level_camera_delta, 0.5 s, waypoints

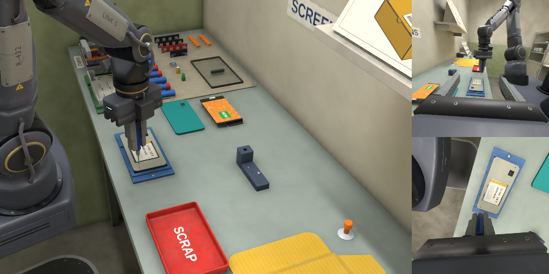R -137 551 762, 0 100 0, 69 0 72, 12. L -237 477 1053, 37 0 -93, -93 0 -37, 94. Base. Camera 640, 1 58 82, 100 -1 0

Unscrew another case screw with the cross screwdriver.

R499512500501523499488 L500500500 B500500500
